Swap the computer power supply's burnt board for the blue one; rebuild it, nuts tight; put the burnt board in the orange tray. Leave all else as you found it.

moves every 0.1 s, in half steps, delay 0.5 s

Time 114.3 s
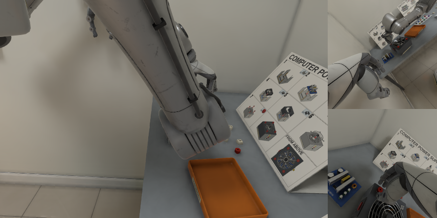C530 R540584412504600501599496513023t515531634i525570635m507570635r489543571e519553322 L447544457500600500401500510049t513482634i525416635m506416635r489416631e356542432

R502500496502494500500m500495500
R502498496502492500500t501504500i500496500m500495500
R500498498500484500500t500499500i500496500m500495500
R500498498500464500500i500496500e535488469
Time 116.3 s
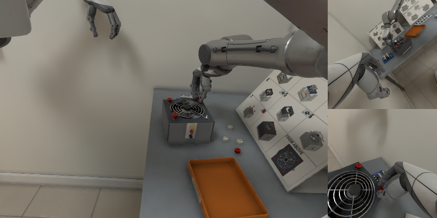C530 R540585412499600504457496590010t516537634i525563635m506562635r489544563e564507306 L448544456500600500401500510049t513482634i525416635m506416635r489416631e356542432

R496496498498394500500t499509497e447498624
R496498498498394500500t499509497i499495498
R496496498498394500500t499509497
R496496498496396498500t499510497
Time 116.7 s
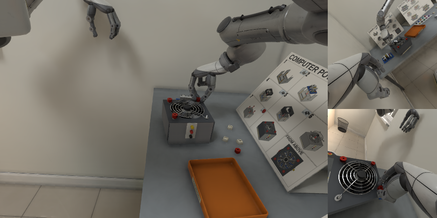C530 R541585412497600503412496547009t517538634i526565635m506562635r489545561e563502321 L447544456500600500401500510049t513482634i525416635m506416635r489416631e356542432

R498496498496396496500t499510497e434492587
R498496496498400496500t499510497
R498496496498416498500t499510497
R498496496498436498500t499510497e475494531
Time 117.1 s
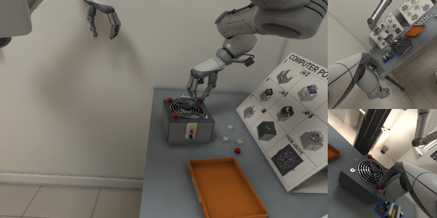C530 R540585412495600501404495474009t516537634i526563635m506562635r489546560e554503343 L447544456500600500401500510049t513482634i525416635m506416635r489416631e356542432

R498496496498466498500t498510497
Rt498510497
Rt498510497
Rt498510497
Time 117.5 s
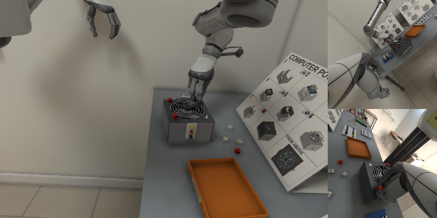C530 R540585412497600497446496416010t516537634i526563635m506561635r489546560e543502358 L447544456500600500401500510049t513482634i525416635m506416635r489416631e356542432

R500496496500504500500t499507498i499497499m500498499
R500494496500518500500t500502500i500499500m500499500
R500492496500540500500t500499500i500501500m500501500
R500492496500574500500
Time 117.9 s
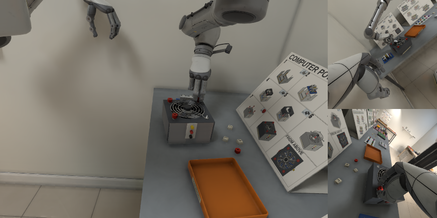C530 R540585412498600496472495404010t516537634i526563635m506561635r489546560e541501361 L447544456500600500401500510049t513482634i525416635m506416635r489416631e356542432

R500494496502600500500t500499500i500501500m500501500e536504459
R502498494502614500500i500501500m500502500
R502498494502616502500t500497500i500504500m500504500
R502498494502616502500t499497500m500504500e560510396
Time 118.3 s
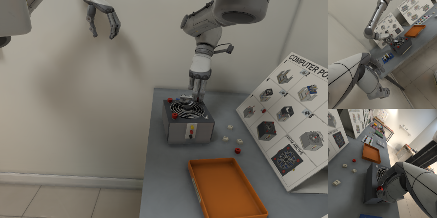C530 R540584412498600495463495407011t516536634i526564635m506562635r489546560e541501361 L447544456500600500401500510049t513482634i525416635m506416635r489416631e356542432

R500498496502616502500t500497499i500502500
R500498496504616502500i500501500m500504500r500498504e553500380
R500498496504612502500i500501500r500499506
R500498494504600500500r500499507
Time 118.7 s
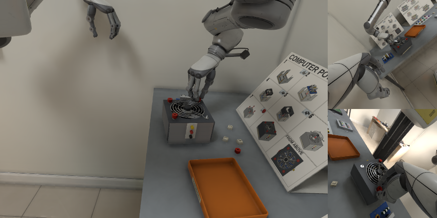C530 R540584412497600497411496454014t516534635i526565635m506563635r489546560e548502352 L447544456500600500401500510049t513482634i525416635m506416635r489416631e356542432

R498498494504590500500m501502500r500499506
R498498496504584500500t500500501i500501501r500499505e513502432
R494498498504580502500r500499504e495544432
R492498498506578500500
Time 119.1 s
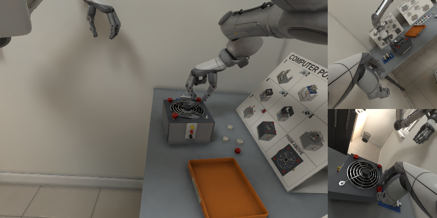C530 R540584412497600500406497534021t515531634i526568635m506568635r489545562e560502329 L447544456500600500401500510049t513482634i525416635m506416635r489416631e356542432

R492500498504586498500
R494500498504600498500
R496500500504612498500
R500498500504618496500
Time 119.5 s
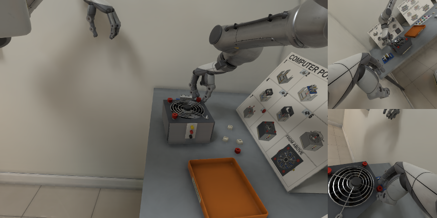C530 R541584412498600502446498584024t515531634i526570635m507570635r489544570e566500312 L447544456500600500401500510049t513482634i525416635m506416635r489416631e356542432

R498498500502618496500
R498500500500616496500
R498500500498616496500e398568594
R496500500498616496500
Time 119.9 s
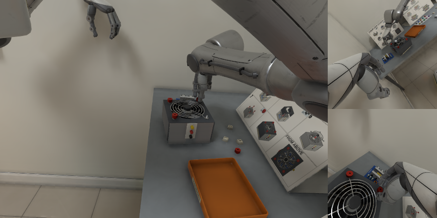C530 R540584412499600503508497600024t515531634i526570636m507571635r489544571e558521300 L448544456500600500401500510049t513482634i525416635m506416635r489416631e356542432

R494498498498592496500
R494498498498546496500
R498498498498514496500
R500498496
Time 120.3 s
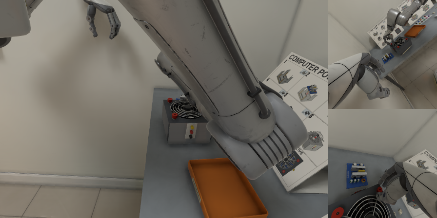C530 R541584412502600503586497552024t515531634i526570636m507571635r489544571e532548311 L447544456500600500401500510049t513482634i525416635m506416635r489416631e357542432

hold
R500500498498498500500t501504500i500495500m500497501
R500502498498496500500t501506500i500494500m500496501
R500502498500494500500i500493500m500495500e510494496
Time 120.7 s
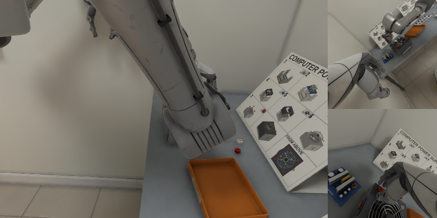C530 R540584412504600501599496513024t515531634i526570636m507571635r489544571e521552321 L447544457500600500401500510049t513482634i525416635m506416635r489416631e357542432

R500502498502494500500t501505500i500494500m500494500
R500500496502492500500t500500499m500494500
R500500496500490500500t500504499i500498499m500499499
R500500498500476500500t501510497i499495498m499497498r500500498
